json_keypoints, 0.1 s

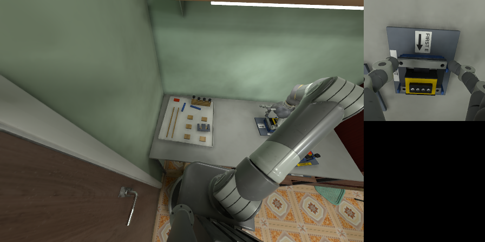R 620 -342 84, 0 0 -100, 98 21 0, 88, tips 0 -58 176, 30 127 155, 0 53 178, -30 126 155. Base. Camera 7 173 835, 52 13 -85, 24 -97 0
{"arm": {"points": [620.4, -342.1, 203.5, 567.7, -353.3, 83.5, 672.9, -330.6, 83.5], "thumb": [0.0, -57.8, 176.0], "index": [30.3, 126.8, 155.0], "middle": [0.0, 53.1, 178.1], "ring": [-30.3, 126.2, 155.4]}, "base": [0.0, 0.0, 0.000]}

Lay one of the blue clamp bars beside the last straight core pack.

{"arm": {"points": [620.5, -342.2, 208.9, 570.3, -352.8, 88.9, 670.5, -331.2, 88.8], "thumb": [0.0, -55.9, 176.0], "index": [30.3, 124.8, 157.0], "middle": [0.0, 48.6, 178.1], "ring": [-30.3, 125.2, 156.4]}, "base": [0.1, 0.0, 0.000]}
